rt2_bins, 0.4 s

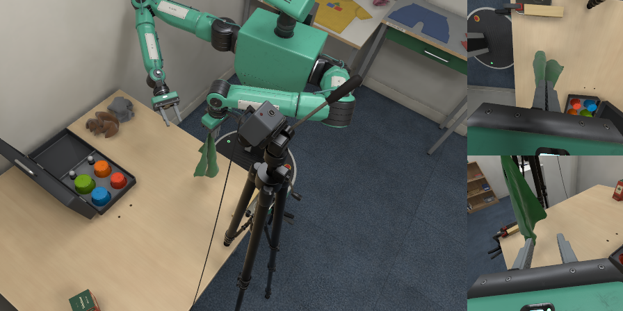R 456 -278 256, 56 75 -35, 80 -60 0, 43. L 524 -59 386, -1 -1 -100, 97 -25 -1, 2. Base. Camera 1292 260 1418, -56 -17 -81, -43 90 11

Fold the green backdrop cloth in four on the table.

0 128 129 129 130 128 128 155 127 128 129 128 128 128 255 128 128 128
